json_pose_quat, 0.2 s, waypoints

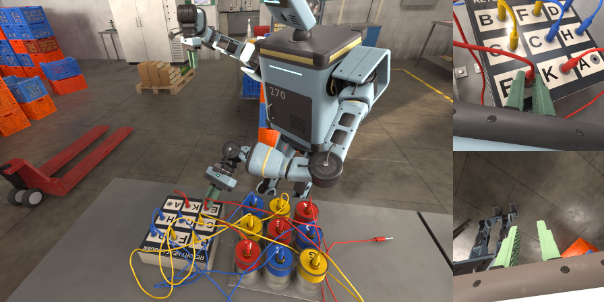R 329 -386 437, 0 0 -100, 0 -100 0, 26. L 588 113 94, 72 18 -67, 24 -97 1, 12. Base. Camera 820 614 710, -44 -68 -58, -82 57 -4
{"right": {"position": [0.329, -0.386, 0.437], "rotation": [0.001, -1.000, 0.001, 0.000], "gripper": 0.026}, "left": {"position": [0.588, 0.113, 0.094], "rotation": [0.046, -0.907, -0.113, -0.403], "gripper": 0.012}, "base": [0.000, 0.000, 0.000]}

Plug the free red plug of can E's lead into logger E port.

{"left": {"position": [0.589, 0.113, 0.085], "rotation": [0.046, -0.909, -0.114, -0.399], "gripper": 0.000}}
